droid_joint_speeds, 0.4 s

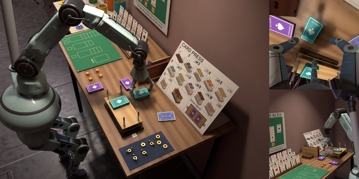R joints 30 29 91 6 52 61, 444 -263 88, -1 1 -100, -8 -100 -1, 94, tips 0 -55 146, 47 28 146, -47 28 146. Torso joints 227. Base. Camera -27 -1146 1079, 32 63 -71, 89 -45 0

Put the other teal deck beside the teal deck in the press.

[-0.09, 0.17, -0.11, -0.01, -0.07, 0.09, 0.34, 0.000, 0.000, 0.000, 0.000, 0.000, 0.000, 0.000, 0.000, 0.000, 0.000, 0.000, 0.000, 0.000]
